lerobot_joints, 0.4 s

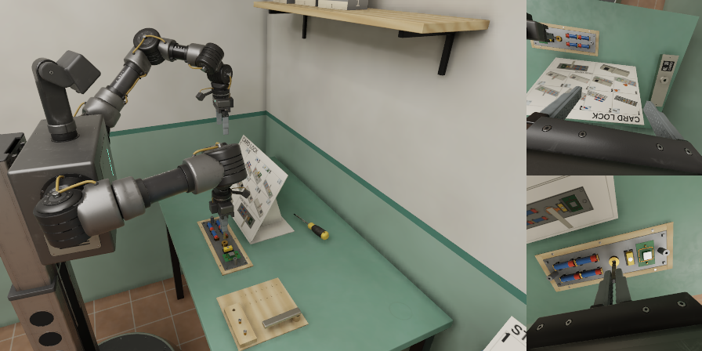R joints 96 -9 -110 87 -69 7 0, 467 48 89, 0 0 -100, 10 -99 0, 7. L joints 138 31 -134 92 -75 39 140, 538 335 364, 0 0 -100, 0 100 0, 110. Torso joints 738. Base. Camera 272 -991 874, 28 83 -48, 95 -31 1
{"right_j1.pos": 96.1, "right_j2.pos": -9.0, "right_j3.pos": -110.1, "right_j4.pos": 86.6, "right_j5.pos": -69.4, "right_j6.pos": 7.3, "right_j7.pos": -0.1, "right_grip.pos": 6, "left_j1.pos": 138.3, "left_j2.pos": 31.1, "left_j3.pos": -133.6, "left_j4.pos": 92.0, "left_j5.pos": -74.9, "left_j6.pos": 39.3, "left_j7.pos": 140.4, "left_grip.pos": 100, "t1.pos": 738.4, "forward.pos": 0.0, "left.pos": 0.0, "turn_left.pos": 0.0}

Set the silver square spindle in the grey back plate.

{"right_j1.pos": 94.2, "right_j2.pos": -9.3, "right_j3.pos": -111.4, "right_j4.pos": 85.6, "right_j5.pos": -68.4, "right_j6.pos": 5.8, "right_j7.pos": -0.7, "right_grip.pos": 0, "left_j1.pos": 138.3, "left_j2.pos": 31.1, "left_j3.pos": -133.6, "left_j4.pos": 92.0, "left_j5.pos": -74.9, "left_j6.pos": 39.3, "left_j7.pos": 140.4, "left_grip.pos": 100, "t1.pos": 738.4, "forward.pos": -0.1, "left.pos": 0.0, "turn_left.pos": 0.0}
